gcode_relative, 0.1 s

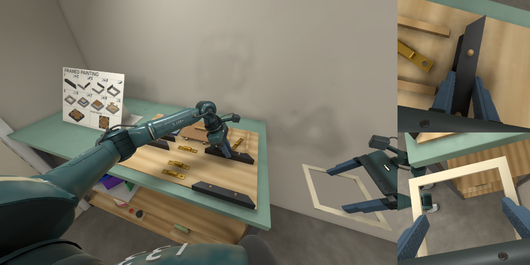R 438 -274 99, 0 50 -87, 100 0 0, 105. L 535 46 37, 0 -51 -86, -100 -1 0, 24. Base. Camera 110 28 462, 74 26 -62, 33 -94 0

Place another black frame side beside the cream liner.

T1 G91 G1 X0.0 Y0.0 Z0.0 A0.0 B0.0 C0.0 S108.0
T2 G91 G1 X-0.2 Y0.4 Z0.9 A0.0 B0.0 C0.0 S15.9
